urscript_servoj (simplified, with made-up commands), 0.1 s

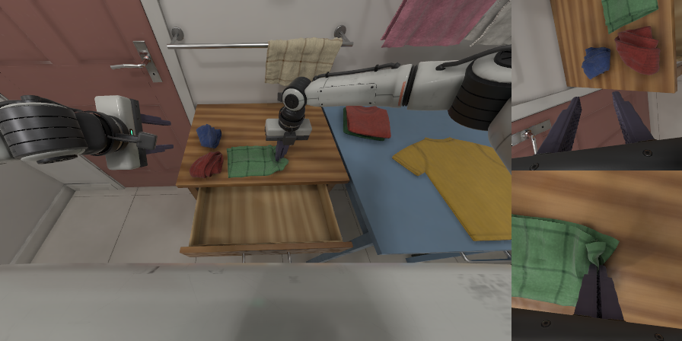R joints 94 18 -115 77 98 -63 -127, 533 -86 834, 5 6 -100, 7 -100 -5, 2. L joints 93 71 -98 140 44 -69 -12, 479 244 998, 71 -5 -70, -70 -2 -71, 51. Torso joints 372. Base. Head 0 56. Camera 141 0 1328, 56 0 -83, 0 -100 0
right: servoj([1.6321, 0.3190, -2.0148, 1.3499, 1.7186, -1.0976, -2.2214])
right: rq_move(250)
left: servoj([1.6301, 1.2455, -1.7032, 2.4394, 0.7707, -1.2100, -0.2134])
left: rq_move(153)
set_torso([0.372])
set_base([0.000, 0.000, 0.0000])
set_head([0.0000, 0.9779])

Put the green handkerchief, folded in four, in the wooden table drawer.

right: servoj([1.6520, 0.3237, -2.0015, 1.3636, 1.7255, -1.1190, -2.2155])
right: rq_move(254)
set_head([-0.0015, 0.9752])
